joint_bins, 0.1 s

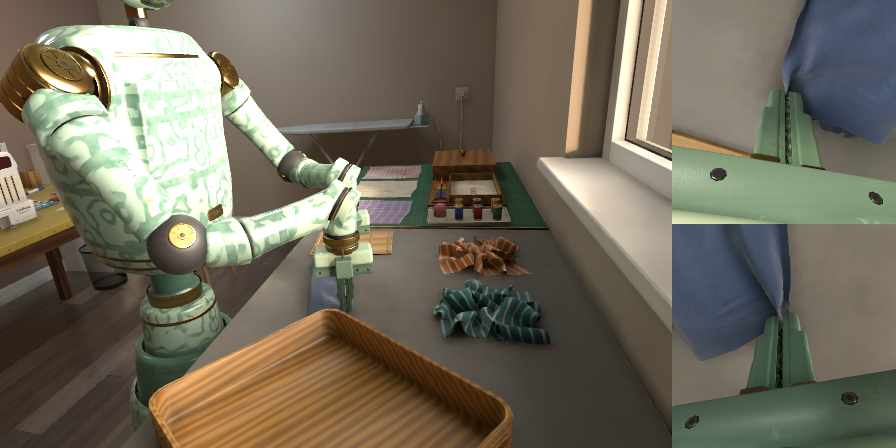R joints 42 9 -56 80 73 -117 -17, 447 -55 19, 0 -1 -100, 95 30 0, 2. L joints 31 26 -49 100 77 -121 18, 398 153 20, -1 1 -100, -95 -30 0, 2. Torso joints 370. Base. Camera 670 -792 454, -28 90 -33, 96 27 -8

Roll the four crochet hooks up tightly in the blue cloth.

128 128 128 127 128 129 127 0 129 128 128 126 128 128 127 0 128 128 128 128
